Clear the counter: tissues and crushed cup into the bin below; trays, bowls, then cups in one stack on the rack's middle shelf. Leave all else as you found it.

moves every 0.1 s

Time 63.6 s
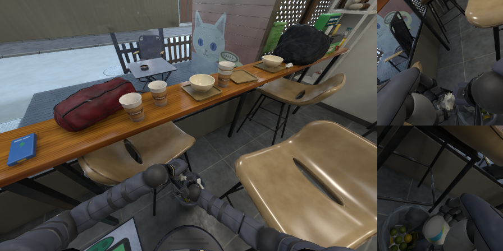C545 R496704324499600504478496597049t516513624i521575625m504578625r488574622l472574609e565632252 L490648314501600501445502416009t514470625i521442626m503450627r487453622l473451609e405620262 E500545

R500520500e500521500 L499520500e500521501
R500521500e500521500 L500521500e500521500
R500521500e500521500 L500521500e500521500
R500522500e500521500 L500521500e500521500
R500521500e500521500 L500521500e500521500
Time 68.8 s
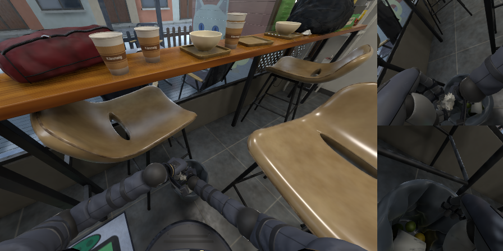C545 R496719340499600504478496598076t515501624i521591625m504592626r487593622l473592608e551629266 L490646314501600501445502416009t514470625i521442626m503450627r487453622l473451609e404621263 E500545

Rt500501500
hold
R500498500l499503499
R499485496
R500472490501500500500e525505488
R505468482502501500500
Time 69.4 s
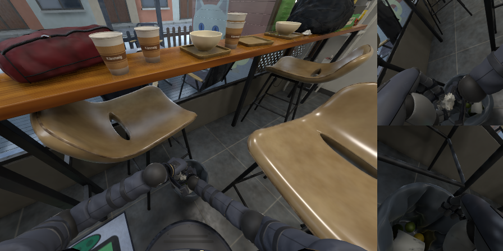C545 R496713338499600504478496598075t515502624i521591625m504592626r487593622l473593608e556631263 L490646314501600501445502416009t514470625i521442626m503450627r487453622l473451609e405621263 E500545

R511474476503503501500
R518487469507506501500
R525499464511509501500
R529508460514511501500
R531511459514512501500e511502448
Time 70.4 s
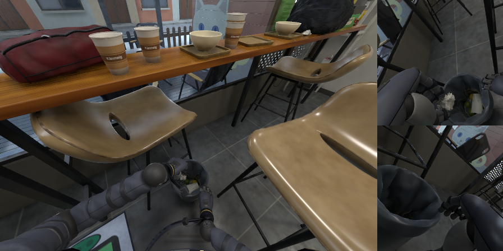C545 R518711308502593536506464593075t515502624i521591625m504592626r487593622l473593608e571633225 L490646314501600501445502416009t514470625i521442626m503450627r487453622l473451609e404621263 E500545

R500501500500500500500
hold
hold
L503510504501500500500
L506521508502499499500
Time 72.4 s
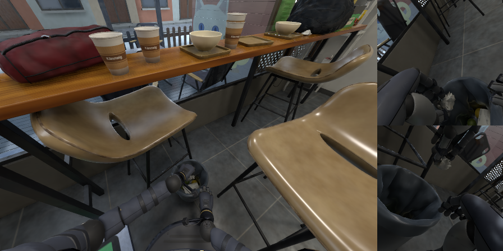C545 R518712308502593536506464593075t515502624i521591625m504592626r487593622l473593608e571633225 L502688331509598516451518415009t514470625i521442626m503450627r487453622l473451609e421630257 E500545

L507525510503499498500e518505499
L507525510503499499500e520505499
L507524510503499499500
L506524510502499498500
L506523509502499498500
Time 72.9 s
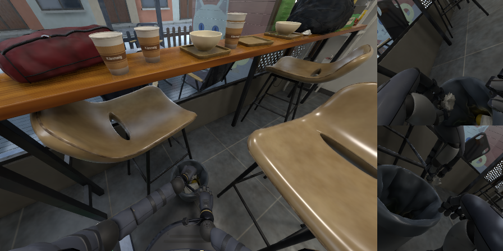C545 R518712308502593536506464593075t515502624i521591625m504592626r487593622l473593608e571634225 L506702337511597520453523415009t514470625i521442626m503450627r487453622l473451609e432632257 E500545

L504514506
L502505501
hold
hold
Lm501504498r500499500
Lt501497499i500499499m500497499r499492501l498493502
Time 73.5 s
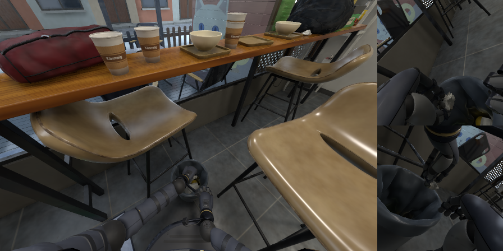C545 R518712308502593536506464593075t515502624i521591625m504592626r487593622l473593608e571633225 L507705338512597522453525415009t514470625i521442626m503450627r487453622l473451609e436632257 E500545

Lt501506500i500489500m500486500r499481501l497484502
Lt501512500i500485500m500477500r499474500l500474500
Lt500512500i500485500m501483500r501482500
Lm501488499r502491499l502488499
Lr501495499l501495499
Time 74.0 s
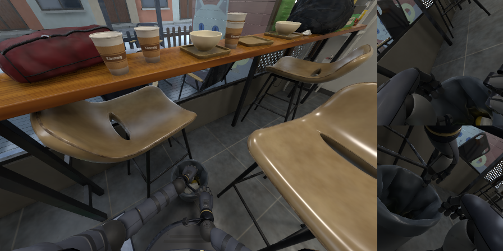C545 R518712308502593536506464593075t515502624i521591625m504592626r487593622l473593608e571633225 L507705338512597522453525415041t515482625i521424626m504427626r487427622l472424610e436632257 E500545

hold
hold
Ll500499500
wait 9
L500499499
L500495498
L501480491
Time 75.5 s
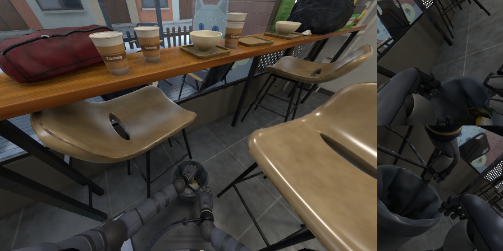C545 R518712308502593536506464593075t515502624i521591625m504592626r487593622l473593608e571633225 L507704338512597522453525415044t515483625i521423626m504424626r487423621l472421609e436632257 E500545

L503463484501499500500
L503454480
L503456482e482499491
L502473489
hold
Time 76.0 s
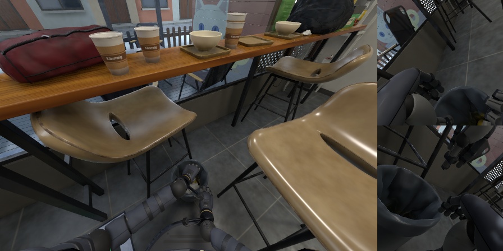C545 R518712308502593536506464593075t515502624i521591625m504592626r487593622l473593608e571633225 L509685330512597523454526415044t515483625i521423626m504424626r487423621l472421609e427632251 E500545

L500500499
L500500500
hold
R500498500 L500498500
R500494500e500494500 L500495500e500494501
R500490499e500489500 L500490500e500488501
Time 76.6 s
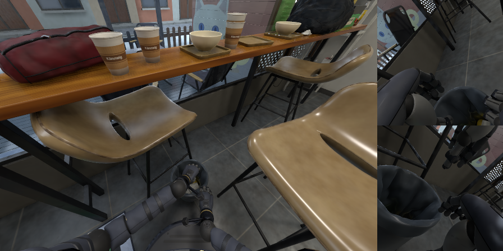C545 R518711308502593536506464593075t515502624i521591625m504592626r487593622l473593608e571633225 L509685330512597522454525415044t515483625i521423626m504424626r487423621l472421609e427632251 E500545

R499486500e499485501 L500486501e501484500
R499483500e499482500 L500483500e501482500
R500479500e500479500 L500479500e500480500
R501476500e502478498 L500476500e499479500
R500474500e503478498 L500474500e499479500
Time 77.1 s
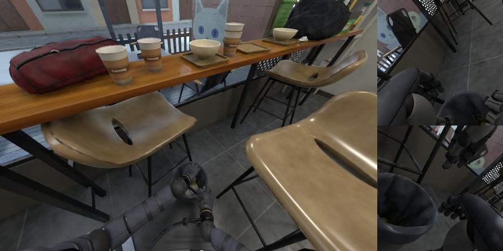C545 R518711308502593536506464593075t515502624i521591625m504592626r487593622l473593608e571633225 L509684330512597523454526415044t515483625i521423626m504424626r487423621l472421609e427632251 E500545

R500475500e502479498 L500475500e499479500
R500478500e500479499 L499478500e500479500
R500480500e500479500 L500480500e500479500
R499479500e500479500 L500480500e500479500
R500480500e500479500 L500480500e500479500
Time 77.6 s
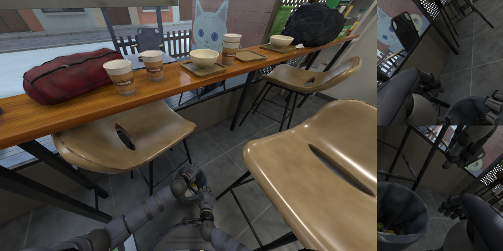C545 R518710308502593536506464593075t515502624i521591625m504592626r487593622l473593608e572633225 L508683330512597523454526415044t515483625i521423626m504424626r487423621l472421609e426632251 E500545

R500480500e500479500 L500479500e500479500
R500480500e500479500 L500480500e500479500
R500478500e500479500 L500479500e500479500
R500479500e500479500 L500480500e500479500
R500479500e500479500 L500479500e500479500
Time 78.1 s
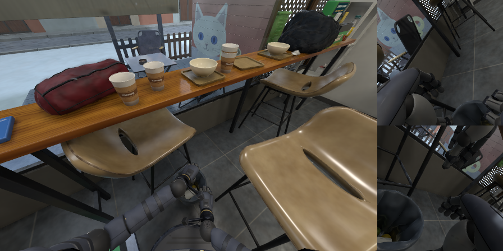C545 R518710307502593536506464593075t515502624i521591625m504592626r487593622l473593608e572633225 L508683330512597523454526415044t515483625i521423626m504424626r487423621l472421609e426632251 E500545

R500479500e500479500 L500479500e500479500
R500480500e500479500 L500479500e500479500
R500479500e500479500 L500479500e500479500
R500479500e500479500 L500479500e500479500
R500479500e500479500 L500479500e500479500
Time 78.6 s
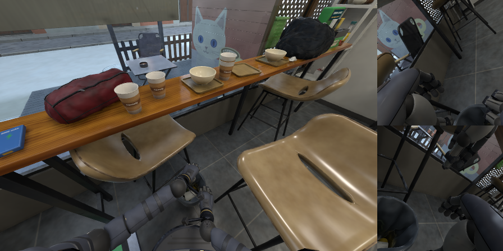C545 R518710308502593536506464593075t515502624i521591625m504592626r487593622l473593608e572633225 L508683330512597523454526415044t515483625i521423626m504424626r487423621l472421609e426632251 E500545

R500480500e500479500 L500480500e500479500
R500479500e500479500 L500479500e500479500
R500479500e500479500 L500479500e500479500
R500479500e500479500 L500479500e500479500
R500480500e500479500 L500480500e500479500
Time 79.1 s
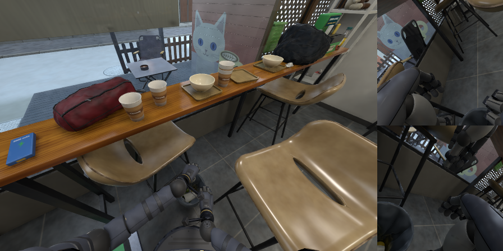C545 R518710308502593536506464593075t515502624i521591625m504592626r487593622l473593608e572633225 L508683330512597523454526415044t515483625i521423626m504424626r487423621l472421609e426632251 E500545

R500479500e500479500 L500479500e500479500
R500478500e500479500 L500478500e500479500
R500479500e500479500 L500479500e501479500
R500479500e500479500 L500479499e500479500
R500479500e500479500 L500479499e500479500
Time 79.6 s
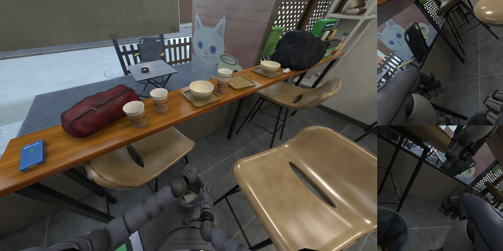C545 R518710308502593536506464593075t515502624i521591625m504592626r487593622l473593608e572633225 L508683330512597523454525415044t515483625i521423626m504424626r487423621l472421609e426632251 E500545

R500480500e500479501 L500480500e501479500
R500483500e499479502 L500483500e502479499
R500486500e498481502 L500487500e502481499
R500491500e498487501 L500491500e501487500
R500495500e500494500 L500494500e500494500
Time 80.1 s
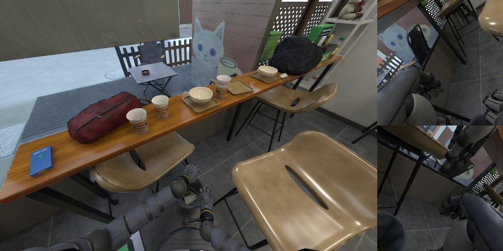C545 R518712308502593536506464593075t515502624i521591625m504592626r487593622l473593608e571634225 L508685330512597523454525415044t515483625i521423626m504424626r487423621l472421609e427632251 E500545

hold
hold
hold
hold
R507479505500499500500t500493500i500508500m500507500r500507500l500507497 L492481502500499500500t500506500i500494500m500493500r500493500l500493500
R514458511500498500500t500486499i500514499m500514500r500513500l500508496 L483463505501498500500t500515500i500485500m500484500r500485500l500486499
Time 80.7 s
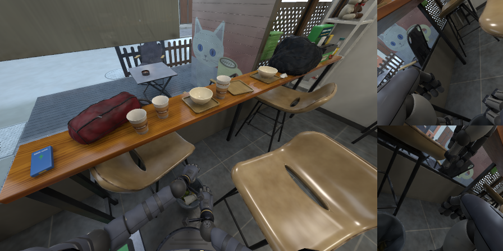C545 R519709308502593536505464593079t515500624i521594626m504594626r487595622l473595607e573633224 L507682330512597523455525415047t515484625i521422626m504422626r487422621l472419609e425632251 E500545

R517449513500497500500l500508496 L480454506501497500500t500522500i500478500m500478500r500481501l500482496
R516450512500497500500r500507500l499507496e532490500 L480455505501497499500t500523498i500479498m500477499r500481500l500484493
R516450513500497500500e532489505 L480455506501497499500i500488498m500485499
R517450514501497500500r500501500l499504498e531488508 L480456506501497500500i500494498r500491499l500494497
R517450514501497500500 L480456506501497500500
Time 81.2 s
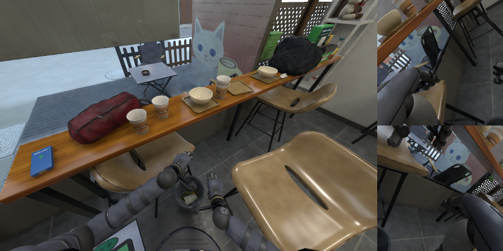C545 R528682315500593536500464593096t515488623i521605624m504606626r487607622l472602603e590627225 L496658333511596526460528413096t515512623i521395624m504394625r487396622l473399604e415628254 E500545

R516451515500497500500 L481456506501498500500r500497500e484490513
R516451516500497500500 L481455507501497500500e485489515
R516451517500497500500 L481455507501497500500
R516452519500497500500 L482455507501497499500
R516452520500497500500e523484525 L483455507501497499500
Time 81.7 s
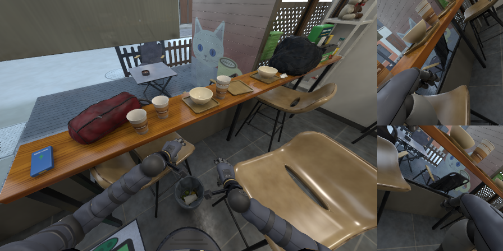C545 R537656324498593536495464593096t515488623i521605624m504606626r487607622l472605602e603620233 L486634337511595528465530411096t515512623i521394624m504394625r487393622l472396603e408623261 E500545

R516453520e522482527 L484455508502497500500
R516453521500498500500 L483455509502496500500
R516453522501497500500 L482456510501496500500
R515453522501497500500 L480458510501497500500
R514453522500497500500 L477460511501497500500
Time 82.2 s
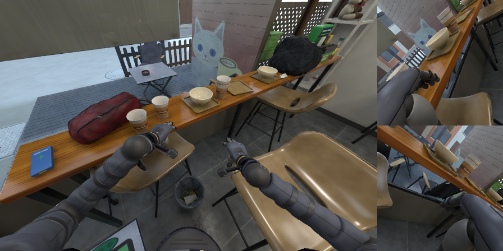C545 R545630335496593537491463592096t515488623i521605624m504606626r487607622l472605602e614610247 L476611341510594531470533410096t515512623i521394624m504394625r487393622l472396603e405617271 E500545

R513452521500497500500 L475461512501497499500
R513452521500497500500e513475527 L472464514501497499500
R512452521500497500500e511474527 L470466514501497500500
R512451520 L468468515501497500500
R511451519500498500500 L466469516502497500500
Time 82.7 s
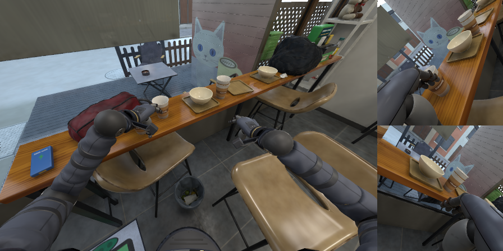C545 R552604347495593536486463592096t515488623i521605624m504606626r487607622l472605602e620597261 L461591349509594534476535409096t515512623i521394624m504394625r487393622l472396602e398607279 E500545

R510451520501497500500 L464470516
R510451520501497501500 L464470517501498499500
R510451520500497501500 L465471517501497499500
R509454518 L468473516501497500500
R506471511500499500500 L479483510501498500500
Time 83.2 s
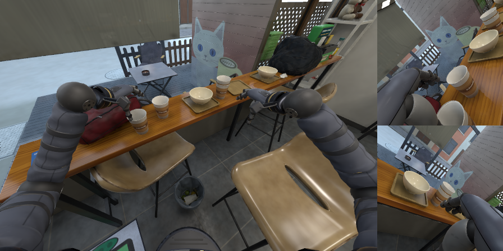C545 R557579357492593536481463591096t515488623i521605624m504606626r487607622l472605602e619586275 L443576358508593536480537409096t515512623i521394624m504394625r487393622l472396602e391597282 E500545

R502490504
R501499500 L500499499
hold
hold
hold
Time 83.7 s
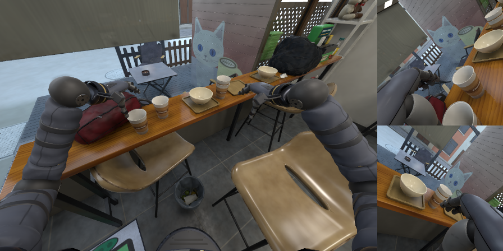C545 R558576358492593536481463591096t515488623i521605624m504606626r487607622l472605602e619585276 L441574359508593537481537409096t515512623i521394624m504394625r487393622l472396602e390596282 E500545

R499501500
R499501500
hold
hold
hold
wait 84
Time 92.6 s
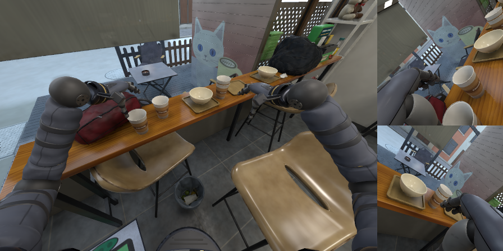C545 R558576358492593536481463591096t515488623i521605624m504606626r487607622l472605602e619585276 L441574358508593537481537409096t515512623i521394624m504394625r487393622l472396602e390596282 E500545

B502500494
B506500481
R501500501 L501500501 B511500463
R503501502 B515499448
B518499437
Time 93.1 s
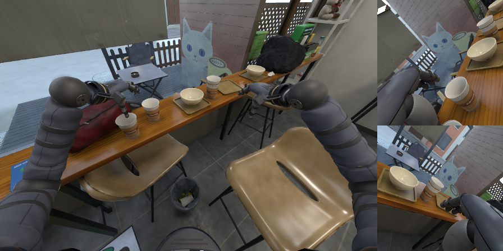C545 R558576358493593536481463591096t515488623i521605624m504606626r487607622l472605602e620585276 L441574359508593537481538409096t515512623i521394624m504394625r487393622l472396602e391596282 E500545

R503501500 L503500501 B520499433
B520499433
B518499437
B515499447
B512499461
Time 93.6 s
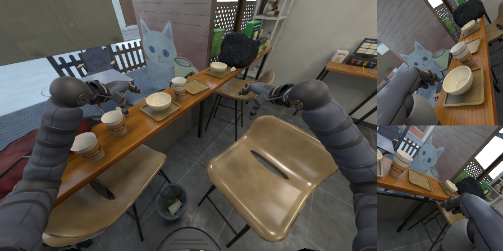C545 R558576358492593536481463591096t515488623i521605624m504606626r487607622l472605602e619585275 L441574359508593536481537409096t515512623i521394624m504394625r487393622l472396602e390596282 E500545

R499499499 B507500478
R498499500 L498500499 B502500495
R497499499 L496500498 B500500510
B500500522
R497499500 B500500534
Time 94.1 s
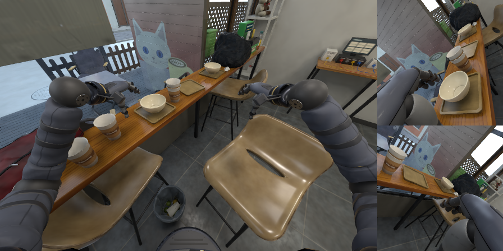C545 R558576358492593537481463591096t515488623i521605624m504606626r487607622l472605602e619585276 L441574359508593537481537409096t515512623i521394624m504394625r487393622l472396602e390596282 E500545

L499500500 B500500544
L499500500 B500500554
R499500500 B500500561
L498500499 B500500568
B500500574
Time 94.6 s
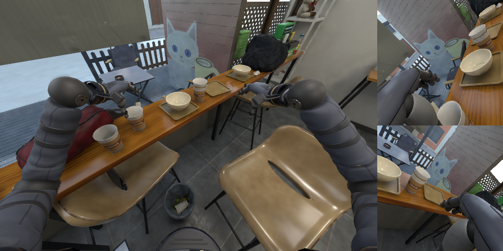C545 R558576359492593536481463591096t515488623i521605624m504606626r487607622l472605602e618585277 L440574358508593537481537409096t515512623i521394624m504394625r487393622l472396602e390596281 E500545

R499500500 B500500578
B500500579
L500500499 B500500579
R500499499 B500500578
B500500575
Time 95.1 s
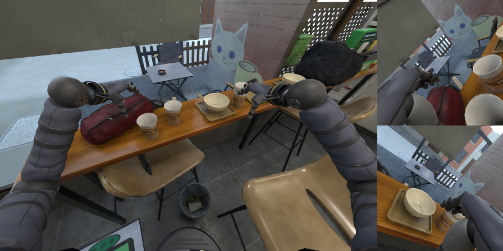C545 R557576359492593536481463591096t515488623i521605624m504606626r487607622l472605602e618585277 L440574358508593537481537409096t515512623i521394624m504394625r487393622l472396602e390596281 E500545

B500500569
B500500562
B500500554
R502500499 B500500544
L502499500 B500500534
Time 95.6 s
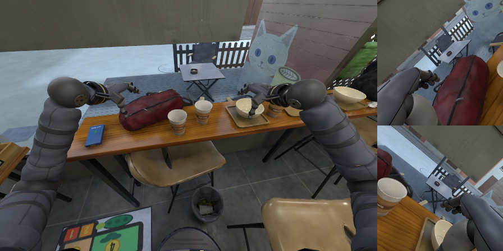C545 R558576358492593536481463591096t515488623i521605624m504606626r487607622l472605602e619585277 L440574358508593537481537409096t515512623i521394624m504394625r487393622l472396602e390596281 E500545

B500500522
B500500511
R502500500 L502500501
hold
hold
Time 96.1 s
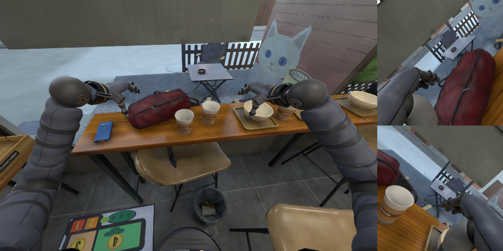C545 R558576358492593536481463591096t515488623i521605624m504606626r487607622l472605602e619585276 L441574359508593537481537409096t515512623i521394624m504394625r487393622l472396602e390596282 E500545

hold
hold
hold
hold
hold
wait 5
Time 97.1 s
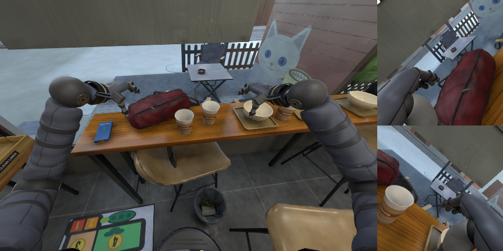C545 R558576358492593536481463591096t515488623i521605624m504606626r487607622l472605602e619585276 L441574359508593537481537409096t515512623i521394624m504394625r487393622l472396602e390596282 E500545

B500500508
B500500524
B500500541
R497499500 L497500499 B500500550
B500500546
